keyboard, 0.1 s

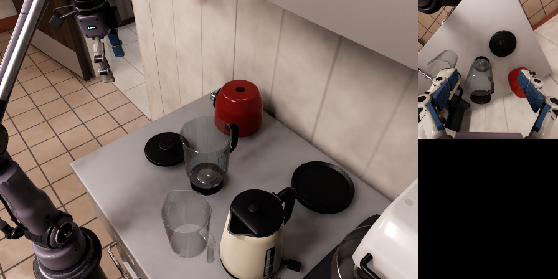R -227 467 707, 13 99 -1, 3 1 100, 97. Camera 1752, 0 71 70, 100 1 0

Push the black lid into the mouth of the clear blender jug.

> d5 f17 w3 i2 e6 x5
